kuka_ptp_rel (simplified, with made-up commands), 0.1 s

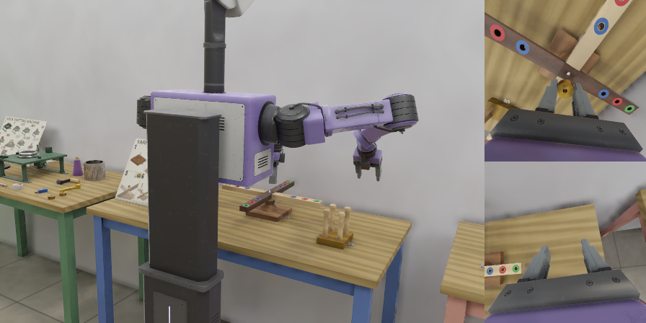R joints 115 64 48 102 57 49 36, 613 -351 226, 57 1 -82, 1 -100 0, 61. L joints 86 9 77 57 68 91 130, 597 40 155, -1 0 -100, 94 33 -1, 31. Torso joints 833. Base. Camera -1079 -696 636, 86 46 -22, 47 -88 3

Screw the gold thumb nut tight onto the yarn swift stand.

R: PTP_REL {A1 -0.03, A2 0.01, A3 0.00, A4 -0.05, A5 0.06, A6 -0.05, A7 -0.05}
L: PTP_REL {A1 -0.56, A2 -0.51, A3 -0.06, A4 -0.92, A5 -0.02, A6 -0.41, A7 -0.16}
L: GRIP(0.0)
